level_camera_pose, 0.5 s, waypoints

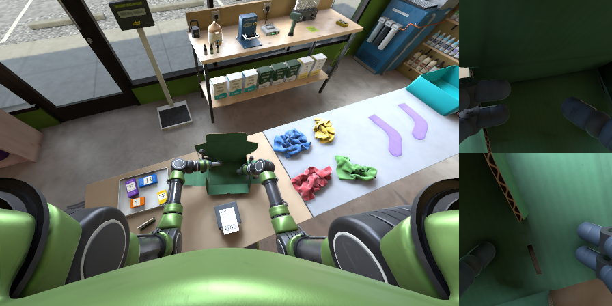R 112 914 368, 6 98 17, 98 -2 -17, 72, tips 0 -45 146, 12 45 146, -12 44 147. L -89 843 429, 45 70 56, 89 -35 -28, 40, tips 0 29 130, 12 -28 130, -12 -28 130. Base. Head 0 60. Camera 1735, 0 87 50, 100 0 0
R528728342506598517598498483072t500500500i500500500m500500500 L478711357545570556589465472040t500500500i500500500m500500500 B500500500 E500500

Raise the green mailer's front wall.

R528720338498599516599504484074t500500499m500501500 L478713358545569556589464472042i500499501m500496501
